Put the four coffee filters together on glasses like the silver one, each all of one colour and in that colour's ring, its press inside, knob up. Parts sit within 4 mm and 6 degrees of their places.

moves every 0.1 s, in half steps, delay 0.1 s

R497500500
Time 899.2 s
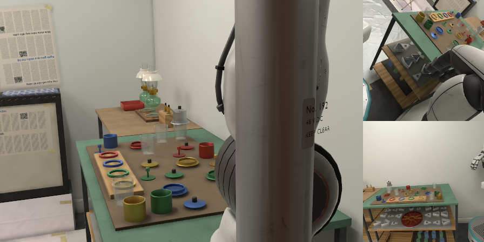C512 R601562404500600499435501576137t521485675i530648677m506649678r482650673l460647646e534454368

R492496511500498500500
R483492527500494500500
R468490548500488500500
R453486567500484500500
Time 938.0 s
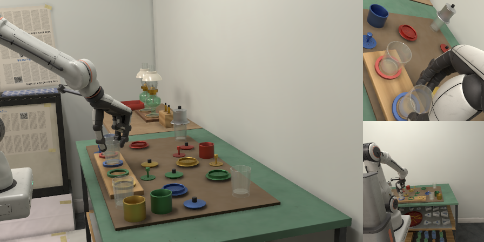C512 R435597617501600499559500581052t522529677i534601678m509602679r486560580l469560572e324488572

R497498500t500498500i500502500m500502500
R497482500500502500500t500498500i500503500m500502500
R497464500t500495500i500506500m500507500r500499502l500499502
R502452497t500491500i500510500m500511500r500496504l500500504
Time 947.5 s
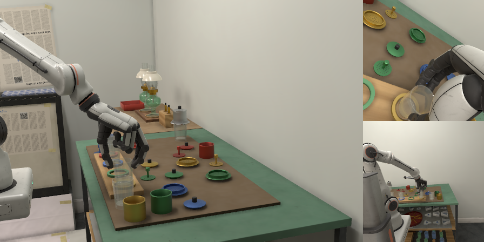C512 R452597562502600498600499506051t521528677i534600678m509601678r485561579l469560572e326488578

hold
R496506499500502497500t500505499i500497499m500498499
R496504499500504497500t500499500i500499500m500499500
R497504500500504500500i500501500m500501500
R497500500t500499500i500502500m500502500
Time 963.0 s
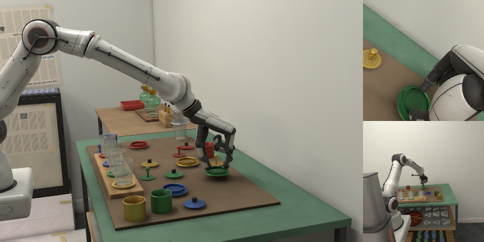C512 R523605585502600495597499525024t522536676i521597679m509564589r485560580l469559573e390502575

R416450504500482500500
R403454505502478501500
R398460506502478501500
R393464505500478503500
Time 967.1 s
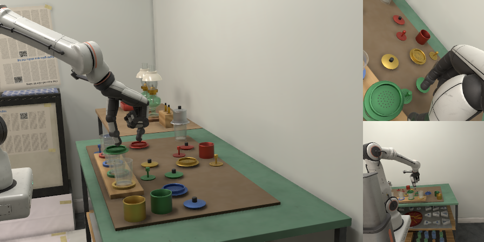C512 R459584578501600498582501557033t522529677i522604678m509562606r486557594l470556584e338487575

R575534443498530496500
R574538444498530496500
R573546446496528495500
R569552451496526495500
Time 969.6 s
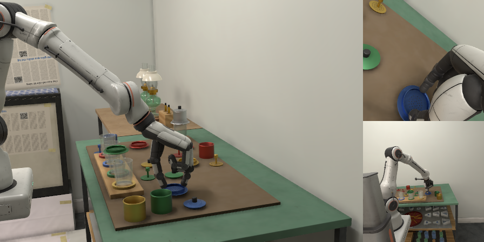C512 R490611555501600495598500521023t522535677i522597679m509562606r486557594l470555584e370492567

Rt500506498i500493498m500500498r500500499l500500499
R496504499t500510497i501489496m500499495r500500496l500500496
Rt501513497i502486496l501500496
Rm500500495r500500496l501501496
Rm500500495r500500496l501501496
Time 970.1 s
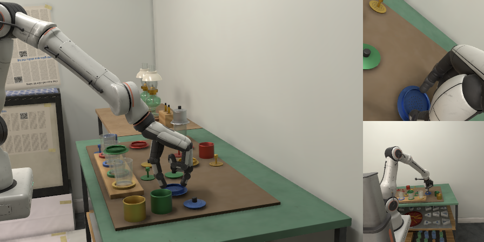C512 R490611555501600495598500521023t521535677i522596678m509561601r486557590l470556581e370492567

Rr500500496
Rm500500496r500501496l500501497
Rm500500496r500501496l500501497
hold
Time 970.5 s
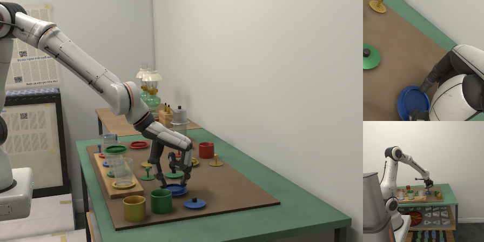C512 R490611555501600495598500521023t521535677i522596678m509562595r486558585l470557576e370492567

R496500502m500500496r500501496l500501497
R496498502
R497494500m500501497r499502498l500501498
R497492500
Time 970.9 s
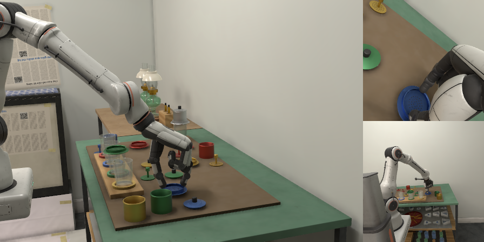C512 R489610555501600495598500521023t521534677i522596678m509562591r486558581l469558573e370492567

R497494500m500502499r499502499l500501499
hold
hold
R496480499
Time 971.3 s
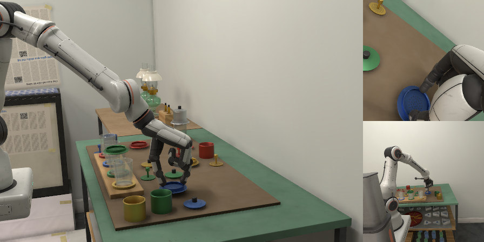C512 R489609555501600495598500521024t521534677i522596678m509564589r485560580l469560572e369492567

R494458501
R487434511501496498500
R477424525500492500500
R460424543500486500500
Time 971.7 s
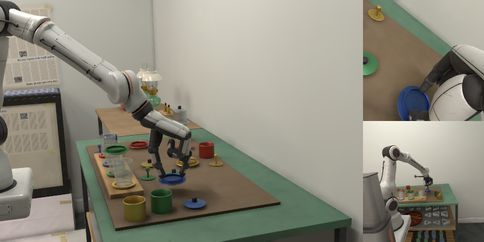C512 R488598557502600495597499523025t521534677i522596678m509564589r485560580l469560572e361489570

R447434558500480500500
R438448566500476500500
R433460573500474503500
R428470577500474503500
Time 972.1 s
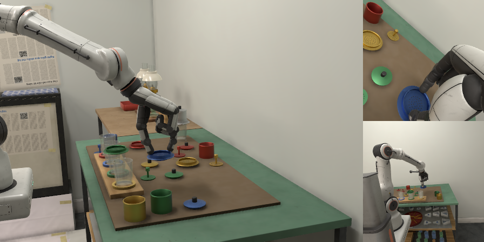C512 R477585569503600495593499537025t521534677i522596678m509564589r485560580l469560572e346487574

R427476578500474503500
R428482581503472502500
R427486583503472502500
R425492582502472504500
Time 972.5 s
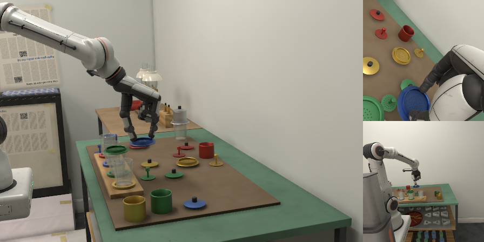C512 R462579586504600495584499555025t521534677i522596678m509564589r485560580l469560572e331487575

R425496582502472504500
R428502581503472502500
R428506581503472502500
R430514578503474502500
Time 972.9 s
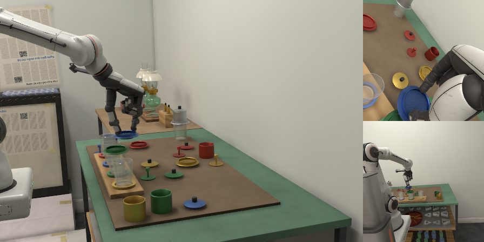C512 R447579604504600496571500571025t521534677i522596678m509564589r485560580l469560572e321489573

R436520570502476501500
R450526553500482503500
R468528534502488504500
R484520516503494502500
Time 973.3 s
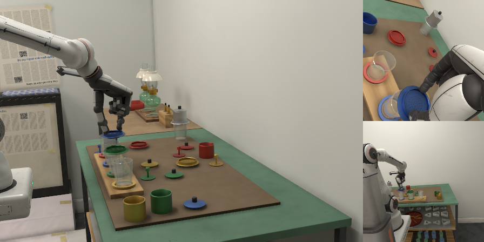C512 R436583617504600496559501581025t521534677i522596678m509564589r485560580l469560572e318490570

hold
R496502502
hold
hold
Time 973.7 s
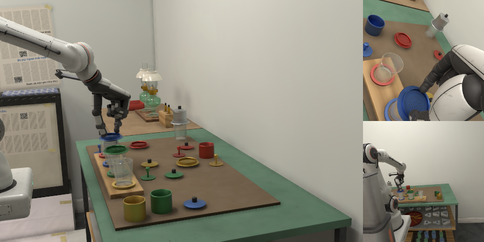C512 R435584618503600497558500581025t521534677i522596678m509564589r485560580l469560572e318490570

hold
R497508500
R499516502
R499518502
R496518502
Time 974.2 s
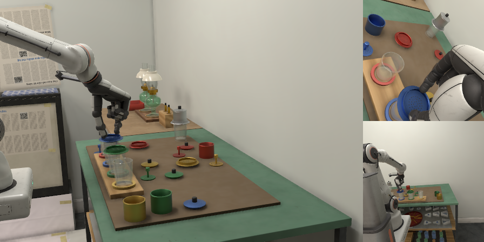C512 R435586618503600497558501582025t521534677i522596678m509564589r485560580l469560572e319489571

R496514502
R497508500
R497504500
hold
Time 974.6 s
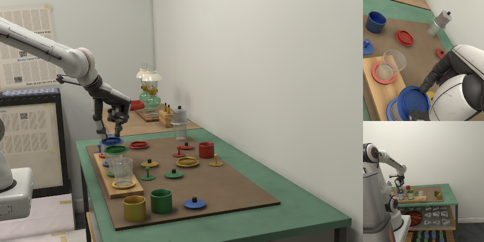C512 R435588618503600497558500582025t521534677i522596678m509564589r485560580l469560572e320489571

hold
R497502500500498500500t501512498i501489498m500500501l501499501
R497502500500496500500t500505499i500496499m500498507r500500504l502497504
Rt500497500i500504500m499497511r500497512l501498507
R496502502500498500500t500495500i500507500m499499508r500499508l501498507
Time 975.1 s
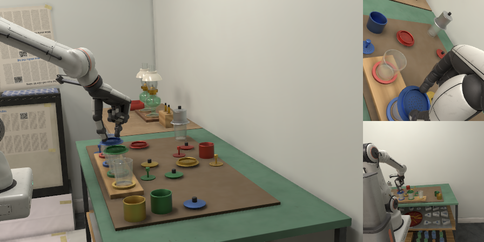C512 R435588618503600497557500582024t521535677i521596678m509562594r486560583l470557575e320489571

Rt500494500i500508500m500500505r500499504l500499504
R499498502500498500500m500500503r500500503l500500502
R499482504t500499500i499501500m500500503l500500502
R500468510m500500503r500500503l501500502
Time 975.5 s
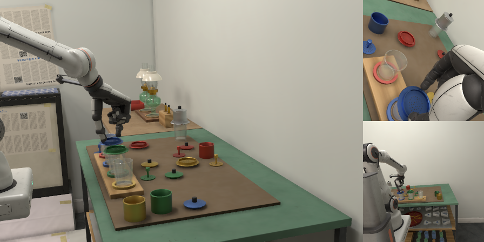C512 R435588618503600497555501583033t521529677i522604678m509561602r486558591l469556581e320489571

R504464530i500499500m500500503r500499502l501500502
R507472552l501500502
R512488577m500501502r500499501
R517504593l500499502
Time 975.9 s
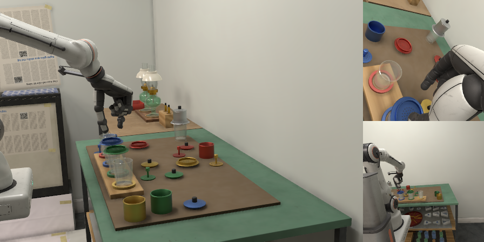C512 R437581626503600497555501583032t521529677i521604678m509561605r486557594l470556583e324488569

R518518599501500498500
R518526599
R518532599l501500500
R518536596
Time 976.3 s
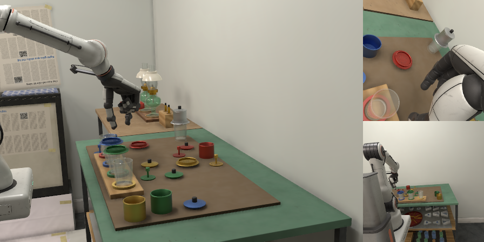C512 R441584647503600496555502583032t521529677i521604678m509562605r486557594l469555585e338487574

R518540596
R517542593502502497500
R517548593
R517552590
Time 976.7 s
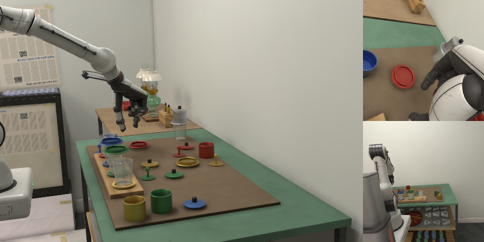C512 R446593668503600496556502583032t521529677i521604678m509562605r486557594l470555585e353488585

R515554582
R513554571
R509550550
R504540530
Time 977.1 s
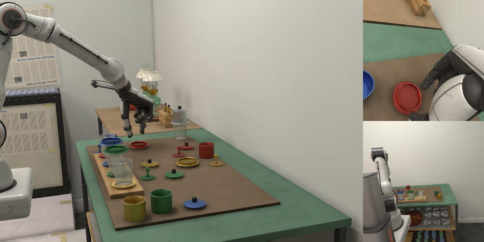C512 R450603684503600496556502583032t521530677i521604678m509562605r486557594l470555585e362492594

R502522511
hold
hold
hold
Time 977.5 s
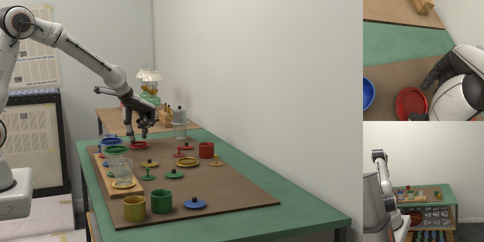C512 R451608688504600497556500583032t521530677i521604678m509562605r486557594l470555585e365493598

R498510499501500498500
R498516499
R498516499501500498500
R497510500
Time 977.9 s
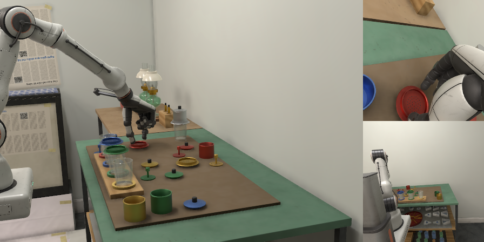C512 R451610687505600497556500583032t521530677i521604678m509562605r486557594l470555585e365494598

hold
R497504500
hold
hold
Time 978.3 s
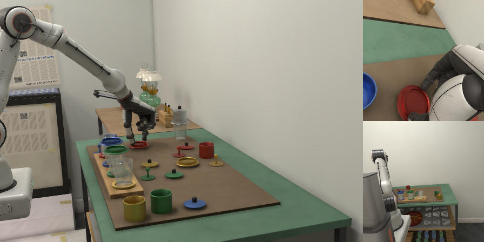C512 R451611687505600498556499583032t521530677i521604678m509562605r486557594l470555585e365494598

Rt500503500i500497500
Rt500505500i500494500
Rt500505500
Rt500505500i500494500
Rt500504500i500494500
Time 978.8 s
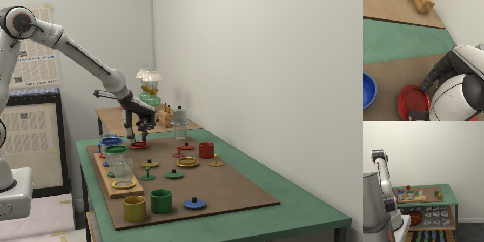C512 R451611687505600498556499583025t521534677i522599678m509562605r486557594l470555585e365494598

Rt500504500i500494500
Rt500502499i500497499
Rt501506499i501493498m500500498r500500498l500500498
Rt501510498i501489497m500499495r500500496l501500496
Rt501512497i501488497r500500496
Rm500500495r500500496l501501496
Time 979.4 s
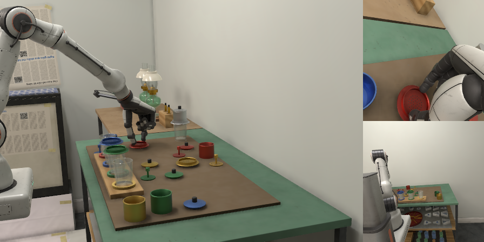C512 R451611687505600498556499583023t521535677i522596678m509562602r486557591l470555582e365494598

Rm500500495r500500496l501501496
Rr500501496
Rt501512498m500500496r500501496l500501497
Rm500500496r500501496l500501497
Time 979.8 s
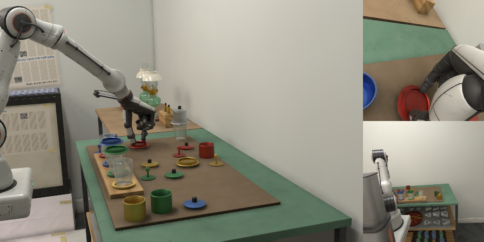C512 R451611687505600498556499583023t521535676i521597678m509561597r486557587l470556578e365494598

hold
R497498500m500501496r499501496l500501497
R497496500
R497494500
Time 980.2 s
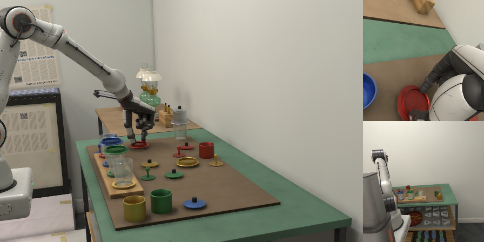C512 R451610687505600498556499583023t521535677i521596678m509562591r486558581l469558574e365494598

R497492500m500502498r500502499l500501499
hold
hold
Rr499502499
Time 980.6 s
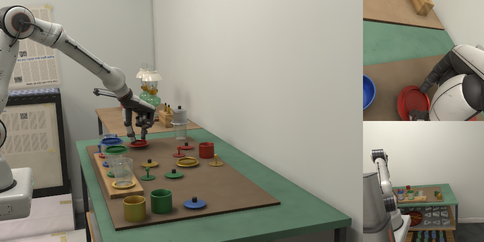C512 R451609687505600498556499583024t521535677i521596678m509564589r486560580l469559572e365493598

hold
R498498499
R497482498
R493462493500502500500
R483442478
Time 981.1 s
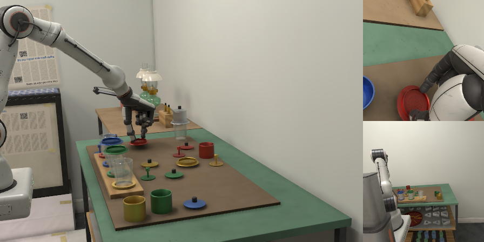C512 R450605687505600498556499583024t521535677i521596678m509564589r485561579l469559572e363492596

R475432460500502500500
R466432444500504500500
R460438432499506502500
R453448425498506503500
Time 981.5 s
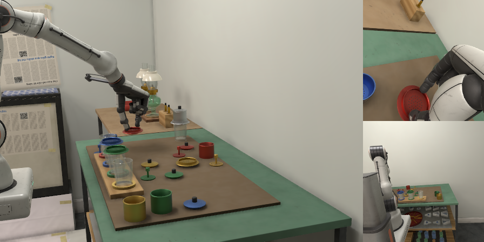C512 R445592677505600499558498581024t521535677i521596678m509564589r485561579l469559572e354489587

R451458421496506502500
R450468418497506500500
R449476417499506502500
R452488419498506503500
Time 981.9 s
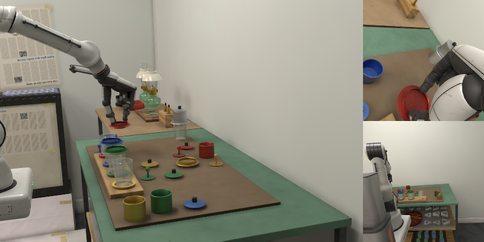C512 R433582657505600499563497578024t521535677i521596678m509564589r485561579l469559572e332487569

R457500430496504502500
R467514450496502502500
R479522471496502502500
R491518489
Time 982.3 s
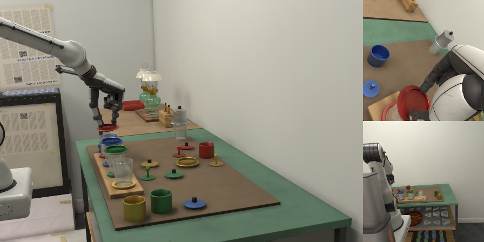C512 R427583646505600499565498576024t521535677i521596678m509564589r485561579l469559572e322489563

hold
hold
hold
R496508502499500502500
